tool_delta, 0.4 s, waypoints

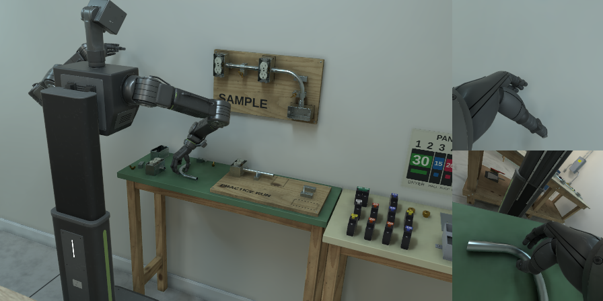R -184 815 1804, 4 100 -8, -88 0 -48, 31, tips 12 18 104, 20 61 105, 5 62 105, -9 33 55, -18 33 50. L -508 302 2113, 86 6 51, 51 0 -86, 81, tips 13 10 103, 18 -89 104, 3 -89 105, -11 -90 102, -24 -88 86. Base. Camera 1717, 1 36 93, 100 -3 0

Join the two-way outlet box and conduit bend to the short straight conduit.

R500500508500500500500t500500500i500500500m500500500r500500500l500500500 L500500500500500500500 B500500500
